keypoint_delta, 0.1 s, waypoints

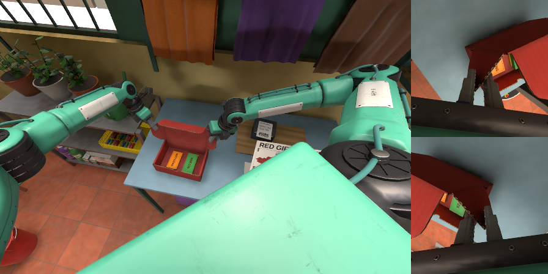R 36 602 420, -33 94 8, 91 30 28, 16. L -244 599 489, 33 94 -7, 67 -29 -68, 14. Base. Head -30 54. Camera 791, 0 81 58, 100 0 0

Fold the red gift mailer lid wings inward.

R496506488481487515473493495 L495507488526486503526492481 B500500500 E501500
